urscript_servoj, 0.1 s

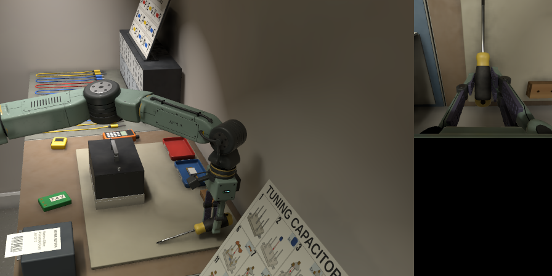R joints -8 100 97 60 -104 -92 -51, 822 -243 55, -6 1 -100, 1 100 1, 31. Torso joints 618. Base. Camera 473 -1078 750, 31 84 -45, 95 -31 7
servoj([-0.1380, 1.7472, 1.6844, 1.0408, -1.8195, -1.6027, -0.8815])
rq_move(189)
set_torso([0.618])
set_base([0.000, 0.000, 0.0000])

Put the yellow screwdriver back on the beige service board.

servoj([-0.1675, 1.7354, 1.7021, 1.1140, -1.7764, -1.5309, -0.9204])
rq_move(209)
set_base([0.000, 0.000, 0.0001])
